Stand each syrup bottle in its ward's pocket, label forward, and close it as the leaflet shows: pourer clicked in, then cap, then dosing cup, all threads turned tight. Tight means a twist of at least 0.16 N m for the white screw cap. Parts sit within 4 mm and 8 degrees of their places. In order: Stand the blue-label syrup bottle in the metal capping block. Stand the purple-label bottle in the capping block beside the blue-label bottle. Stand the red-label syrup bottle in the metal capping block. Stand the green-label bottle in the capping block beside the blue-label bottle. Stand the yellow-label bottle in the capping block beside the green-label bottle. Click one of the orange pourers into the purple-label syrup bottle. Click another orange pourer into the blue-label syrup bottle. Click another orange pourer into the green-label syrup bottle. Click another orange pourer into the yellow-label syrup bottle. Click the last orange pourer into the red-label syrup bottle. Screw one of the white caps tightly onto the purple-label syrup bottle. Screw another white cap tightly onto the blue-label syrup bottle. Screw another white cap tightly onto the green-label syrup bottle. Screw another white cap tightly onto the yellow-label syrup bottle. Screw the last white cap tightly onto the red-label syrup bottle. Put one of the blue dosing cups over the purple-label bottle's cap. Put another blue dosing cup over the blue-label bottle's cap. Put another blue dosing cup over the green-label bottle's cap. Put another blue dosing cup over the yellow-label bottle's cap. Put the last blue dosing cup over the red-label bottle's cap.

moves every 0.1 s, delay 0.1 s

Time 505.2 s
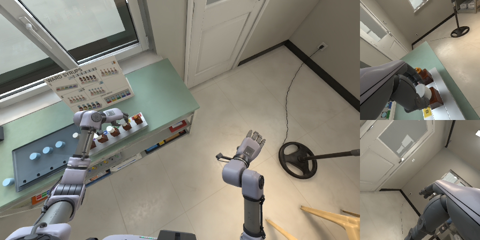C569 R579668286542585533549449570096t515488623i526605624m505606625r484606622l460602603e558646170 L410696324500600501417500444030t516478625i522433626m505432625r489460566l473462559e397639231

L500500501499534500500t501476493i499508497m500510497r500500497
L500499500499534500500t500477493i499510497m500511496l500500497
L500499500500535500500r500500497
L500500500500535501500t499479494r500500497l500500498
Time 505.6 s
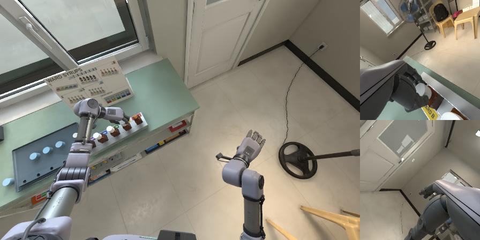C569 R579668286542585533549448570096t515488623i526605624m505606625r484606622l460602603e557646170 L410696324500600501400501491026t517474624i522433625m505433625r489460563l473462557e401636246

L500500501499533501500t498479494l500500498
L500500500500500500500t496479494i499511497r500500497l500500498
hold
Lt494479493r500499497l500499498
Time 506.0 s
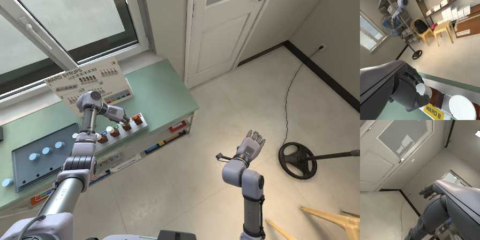C569 R579667286542585533549448570096t515488623i526605624m505606625r484606622l460602603e557646170 L410696324500600501401500511025t518474624i522433625m505434625r489460559l473462554e406634255

hold
hold
Lt497480494i499510497r500499499l500499498
Lt499490498i500505499m500505499l500500499
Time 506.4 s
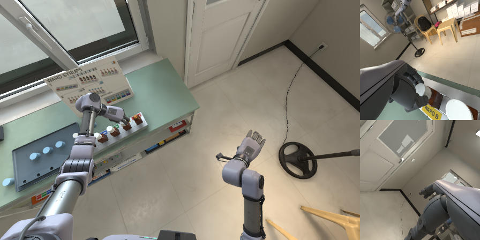C569 R579668286542585533549449570096t515488623i526605624m505606625r484606622l460602603e558646170 L410696324500600501400500510026t516474624i522433625m505433625r488459557l473461553e405634253

L500499500t501500500i500499500m500501500r500500501l500500501
Lt500501500m500499500r500501501
L500499500i500499500
Lt499500500i500499500m500499500
L500499500t499501500i500499500m500498500
Lt499505500i500495500m500494500r500500501
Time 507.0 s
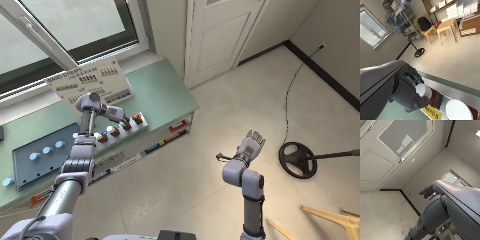C569 R579668286542585533549449570096t515488623i526605624m505606625r484606622l460602603e558646170 L410696324500600501400500510030t517476625i522431625m505432625r488459558l473461553e405634253

Lt499509500i501493500m500491500r500501504l500501503
Lt499507500m500493500r500501506l500501504
L500497500t499500500i500500499m500501500r500501506l500501505
L500487500t499500500i500499500m500499500r500500504
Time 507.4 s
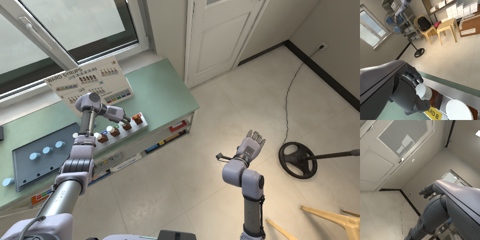C569 R579668286542585533549449570096t515488623i526605624m505606625r484606622l460602603e558646170 L410695324500600501401500510045t516484625i523424625m505423625r489460562l473462556e404634253

L496478499500497500500t500501500i500498500l500500502
L484472497500488500500t500502500m500497500r500499501l500500501
L469474493500477500500
L453490489500466500500r500500501
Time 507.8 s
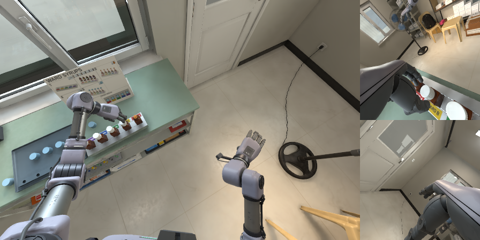C569 R579668286542585533549449570096t515488623i526605624m505606625r484606622l460602603e558646170 L406686323500600502400500498046t515484625i523423625m505423625r489460565l473462559e398633249

L442505486500457499500
L439513485500454499500
L437514485500452499500
L438514486501453500500
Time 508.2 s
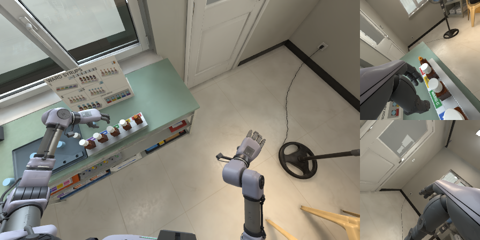C569 R579668286542585533549449570096t515488623i526605624m505606625r484606622l460602603e558646170 L382687318499600500419499441047t515484625i523422625m505422625r489460566l473462559e377624230

L436514486501452500500
L437514486501454500500
L436514485501453501500
L436515485500452501500
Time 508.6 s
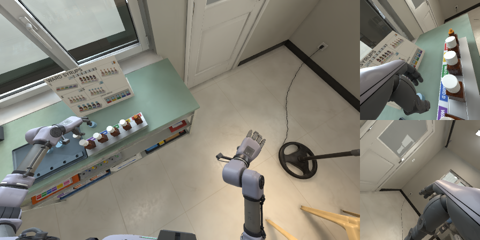C569 R579668286542585533549449570096t515488623i526605624m505606625r484606622l460602603e558646170 L356693312500600499475500403047t515484625i523422625m505422625r489460566l473462559e367614218

L437515485500453501500
L442514487501457501500
L447513488501460501500
L460510491500469501500
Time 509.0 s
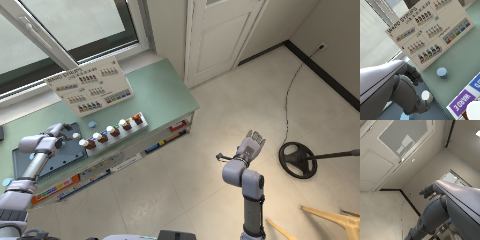C569 R579668286542585533549449570096t515488623i526605624m505606625r484606622l460602603e558646170 L331699306501600500539499408047t515484625i523422625m505422625r489460566l473462559e370617215

L473507493500479502500
L486504496500490502500
hold
hold
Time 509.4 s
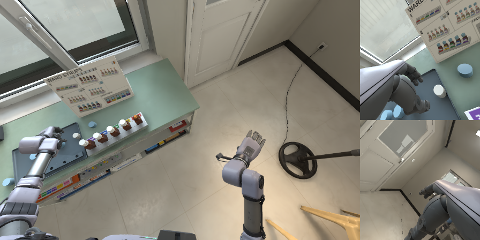C569 R579668286542585533549449570096t515488623i526605624m505606625r484606622l460602603e558646170 L321701304501600500561500421047t515484625i523422625m505422625r489460566l473462559e373621219

hold
hold
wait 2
L502507505
L505515509
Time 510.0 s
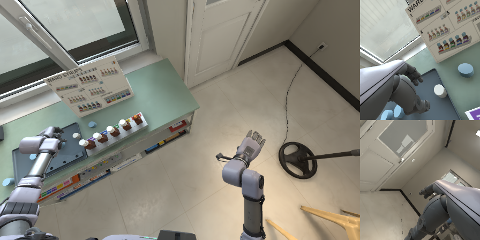C569 R579668286542585533549449570096t515488623i526605624m505606625r484606622l460602603e558646170 L321701304500600500561500421047t515484625i523422625m505422625r489460566l473462559e373622219

L510522514500499500500
L510526515
L508528512
L504527506
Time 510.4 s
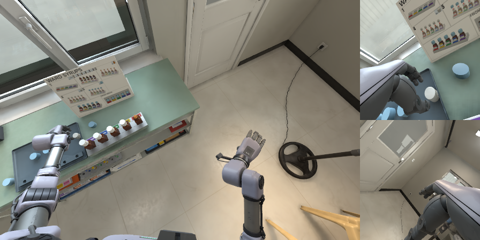C569 R579667286542585533549448570096t515488623i526605624m505606625r484606622l460602603e557646170 L324711310500600500562500422047t515484625i523422625m505422625r489460566l473462559e382628228

L502523502
L501517501
L500509500
hold
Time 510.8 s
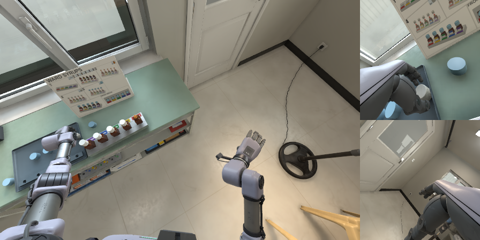C569 R579668286542585533549448570096t515488623i526605624m505606625r484606622l460602603e557646170 L325720311500600500562500422047t515484625i523422625m505422625r489460566l473462559e389630240

hold
hold
Lt500498500i500501500m500502500
Lt500494500i500505500m500505500
Lt500491500i499508500m500509500
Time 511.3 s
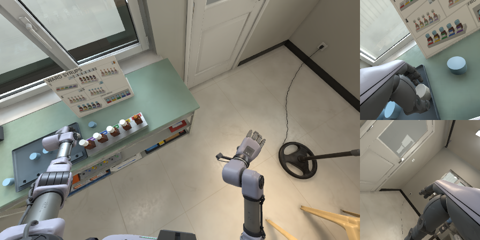C569 R579668286542585533549449570096t515488623i526605624m505606625r484606622l460602603e558646170 L325720311500600500562500422045t515483625i523423625m505423625r489460566l473462559e389630241

Lt500489500i499510500m500510500
Lt500498500i500501500m500501500
Lt500493499i500503500m500503499r500500499l500500499
Lt501487497i500505499m500506498r500500497l500500497
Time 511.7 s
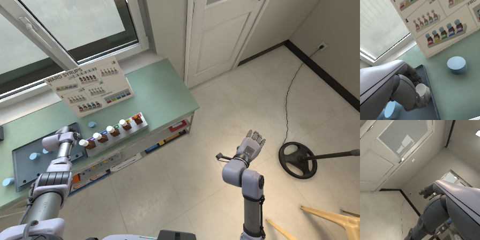C569 R579668286542585533549449570096t515488623i526605624m505606625r484606622l460602603e558646170 L325720311500600500562500422031t515476625i523430625m505430626r489460566l473462559e389630241

Lt501483495i499508498m500509497
Lr500500497
Lt501484495i499510498m500510497r500500497l500500498
Ll500500498
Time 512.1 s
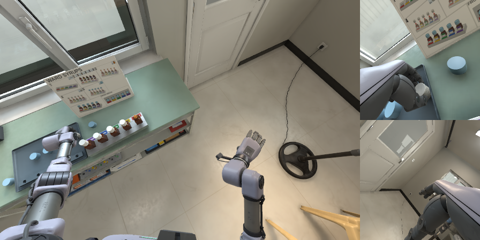C569 R579668286542585533549449570096t515488623i526605624m505606625r484606622l460602603e558646170 L325720310500600500562500422026t515473624i522431625m505431625r489460563l473462556e389630241

Li499509498r500500497l500500498
Lm500509497r500500497l500499498
L500499500
L500490500r500499498l500499498
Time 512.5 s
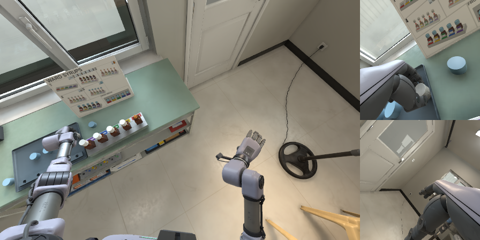C569 R579668286542585533549449570096t515488623i526605624m505606625r484606622l460602603e558646170 L325720311500600500562500422026t515473624i522432625m505432625r489460559l473462554e389630241

L499477500
L498461499
L499447500r500499499l500499499
L502439501
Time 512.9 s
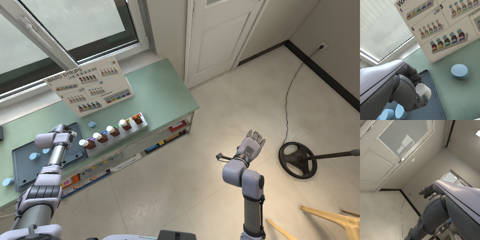C569 R579668286542585533549449570096t515488623i526605624m505606625r484606622l460602603e558646170 L325708310499600500562500422026t515473624i522432625m505432625r488459558l473461552e383629230

L508437502500499499500
L525444504500497499500r500499499l500499499
L543457507500494499500
L558477509500492499500
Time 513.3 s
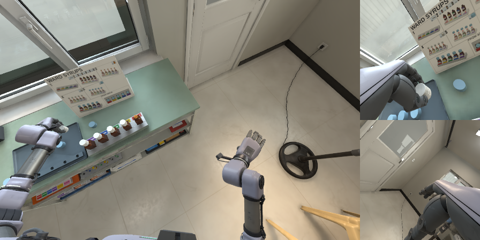C569 R579668286542585533549449570096t515488623i526605624m505606625r484606622l460602603e558646170 L332683312499600500565501424026t515473624i522432625m505432625r488458556l472460551e368615216

L564492510500491499500
L568501510500490499500
L567503511499490499500
L568503512499490499500
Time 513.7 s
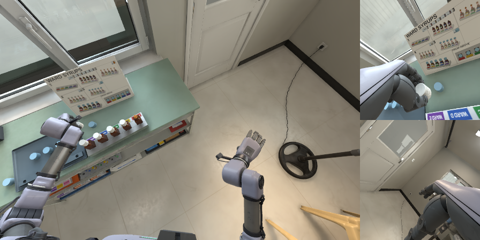C569 R579667286542585532549448570096t515488623i526605624m505606625r484606622l460602603e557646170 L359680315499600501575501433026t515473624i522432625m505432625r488457556l472460551e376624215

L570503512500490500500
L569504511500490500500
L570504511499490500500
L570504512499490500500
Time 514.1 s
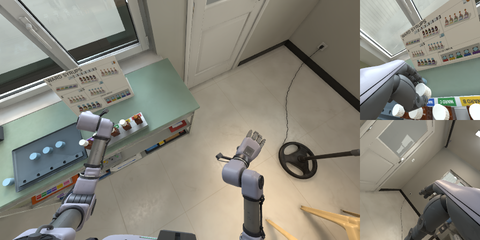C569 R579668286542585532549448570096t515488623i526605624m505606625r484606622l460602603e557646170 L387681319500600501584501445026t515473624i522432625m505432625r488457556l472460551e406645223

L569503512499491500500
L565503510500491500500
L560503509500491500500
L547503507500493499500
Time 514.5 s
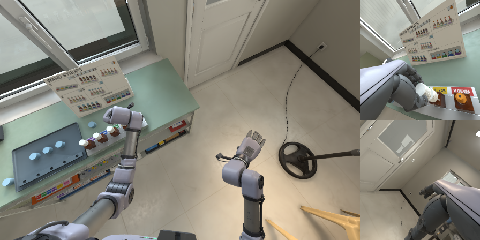C569 R579668286542585532549448570096t515488623i526605624m505606625r484606622l460602603e557646170 L415682324499600500591501458026t515473624i522432625m505432625r488457556l472460551e439650232

L531501506500496499500
L516501503500498500500
hold
hold
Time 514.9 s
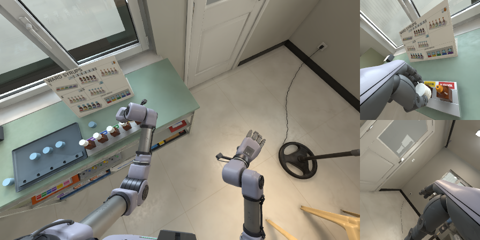C569 R579668286542585533549448570096t515488623i526605624m505606625r484606622l460602603e557646170 L427683326500600500593500463026t515473624i522432625m505432625r488457556l472460551e453648236

hold
hold
hold
hold
L501502508
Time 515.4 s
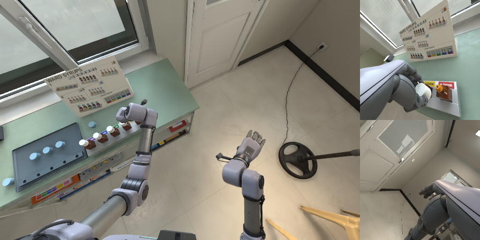C569 R579668286542585533549449570096t515488623i526605624m505606625r484606622l460602603e558646170 L427683326500600500593500463026t515473624i522432625m505432625r488457556l472460551e453648236

L502505517
L502509522
L502512521
L502515513
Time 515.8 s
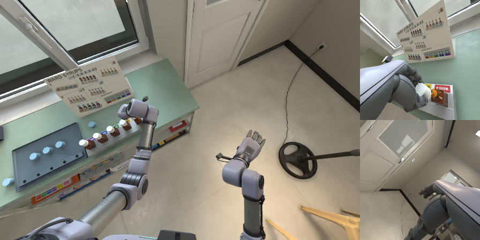C569 R579668286542585533549448570096t515488623i526605624m505606625r484606622l460602603e558646170 L428686332500600500593500463026t515473624i522432625m505432625r488457556l472460551e453647241

L501515505
L500511499
L500507499
L500505500
